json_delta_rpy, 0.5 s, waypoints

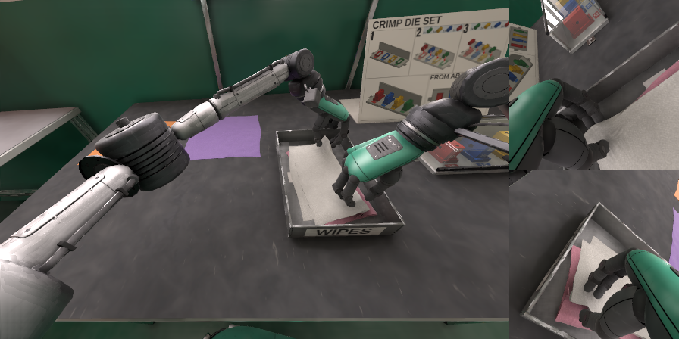R 461 -133 38, 3 -14 -99, -19 97 -15, 21, tips 15 29 124, 24 65 125, 6 65 126, -10 41 63, -21 39 57. L 647 -84 34, 0 -1 -100, -19 98 -1, 21, tips 15 -29 124, 23 -65 125, 7 -65 125, -10 -41 62, -22 -39 58. Base. Head 12 28. Camera 225 19 339, 67 18 -72, 20 -98 -7

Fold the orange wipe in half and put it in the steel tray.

{"right": {"position": {"x": -0.8, "y": 1.3, "z": 20.3}, "rotation": {"roll": 1.8, "pitch": 0.4, "yaw": 0.0}, "grip": 0.23, "thumb": {"thumb_x": 0.4, "thumb_y": -0.3, "thumb_z": 0.4}, "index": {"index_x": -0.1, "index_y": -0.1, "index_z": -0.3}, "middle": {"middle_x": 0.0, "middle_y": 0.5, "middle_z": 0.3}, "ring": {"ring_x": 0.0, "ring_y": 0.3, "ring_z": 2.5}, "little": {"little_x": 0.3, "little_y": 0.2, "little_z": 1.3}}, "left": {"position": {"x": 1.0, "y": -5.4, "z": 20.0}, "rotation": {"roll": -2.8, "pitch": -0.5, "yaw": 0.0}, "thumb": {"thumb_x": -0.1, "thumb_y": -0.3, "thumb_z": 0.1}, "index": {"index_x": 0.0, "index_y": 0.1, "index_z": 0.5}, "middle": {"middle_x": -0.3, "middle_y": 0.0, "middle_z": 0.0}, "ring": {"ring_x": 0.0, "ring_y": 0.0, "ring_z": 3.2}, "little": {"little_x": 0.7, "little_y": -0.5, "little_z": 0.1}}, "base": {"forward": 0.0, "left": -0.2, "turn_left": 0.0}}
